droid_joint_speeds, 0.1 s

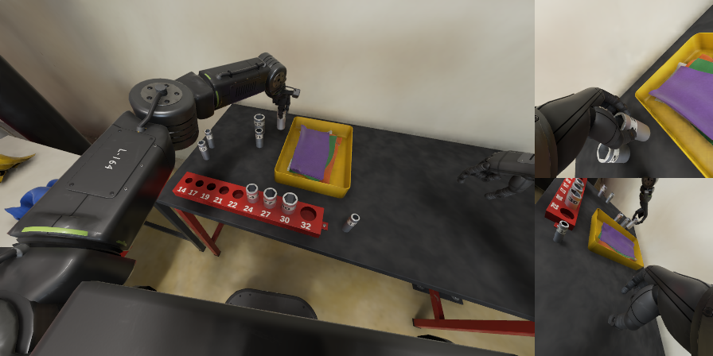R joints 91 98 -81 112 108 -64 -37, 419 -420 177, 10 -9 -99, 70 71 0, 25, tips 12 13 105, 13 66 105, 5 37 62, -8 34 56, -18 33 50. L joints 96 7 -104 44 87 -51 28, 724 37 128, 0 0 -100, -97 25 0, 22, tips 14 -24 104, 20 -56 105, 4 -61 105, -8 -36 47, -18 -35 43. Torso joints 591. Base. Head 8 52. Camera 129 8 504, 61 9 -79, 14 -99 0

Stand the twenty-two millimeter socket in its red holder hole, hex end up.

[0.00, 0.00, 0.00, 0.00, 0.00, 0.00, 0.00, 0.69, 0.000, 0.000, 0.000, 0.000, 0.000, 0.000, 0.000, 0.000, 0.000, 0.000, 0.000, 0.000, 0.000, 0.000, 0.000, 0.22, 0.37, -0.02, 0.74, -0.11, -0.08, 0.30, 0.91, 0.000, 0.000, 0.000, 0.000, 0.000, 0.000, 0.000, 0.000, 0.000, 0.000, 0.000, 0.000, 0.000, 0.000, 0.000, 0.000, 0.000, 0.000, 0.00, 0.00, 0.00]
